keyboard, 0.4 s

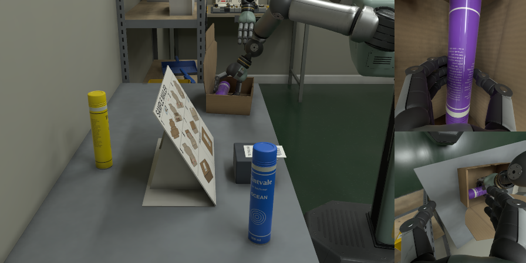R 217 419 1923, -7 90 -44, -16 -44 -88, 99, tips 0 -59 145, 23 58 147, 0 58 147, -23 58 147. L 101 585 1717, -57 80 -17, -82 -56 14, 45, tips 0 32 144, 23 -31 147, 0 -31 146, -23 -29 146. Base. Camera 624, 0 40 91, 100 1 0

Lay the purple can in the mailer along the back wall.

L> d1 f2 w2 thumb 0 28 9 index 0 -18 4 middle 0 -17 4 ring 0 -17 4
